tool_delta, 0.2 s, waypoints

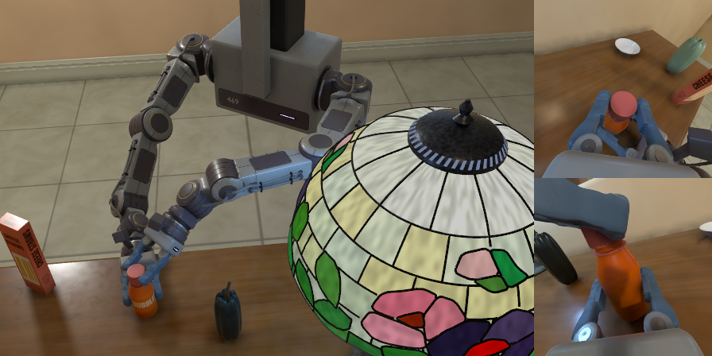R -261 936 690, 25 6 -96, -97 0 -26, 45. L -257 860 690, -62 46 -64, -72 0 69, 33. Base. Camera 983, -1 67 74, 100 1 0

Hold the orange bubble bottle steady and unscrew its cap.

R500500500500499499492 L500500501521500489492 B500500500
